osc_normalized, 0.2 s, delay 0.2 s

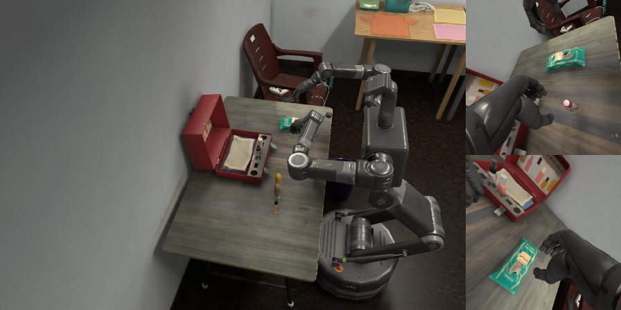R 410 -442 920, 0 0 -100, 98 20 0, 41, tips 15 19 124, 21 74 125, 4 75 125, -13 75 122, -28 77 110. L 387 -195 881, 1 0 -100, -61 79 -1, 45, tips 15 -17 125, 21 -77 126, 4 -77 125, -13 -77 122, -27 -79 109. Base. Camera 335 1354 2257, 19 -68 -71, -97 -24 -4

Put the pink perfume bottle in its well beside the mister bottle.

[-0.002, -0.001, 0.001, 0.000, 0.000, 0.000, 0.15, 0.000, 0.000, 0.000, 0.000, 0.000, 0.000, 0.000, 0.000, 0.000, 0.000, 0.000, 0.000, 0.000, 0.000, 0.000, -0.042, -0.026, -0.171, 0.001, 0.000, -0.006, 0.05, 0.000, 0.000, 0.000, 0.000, 0.000, 0.000, 0.000, 0.000, 0.000, 0.000, 0.000, 0.000, 0.000, 0.000, 0.000, 0.000, 0.000, 0.000]
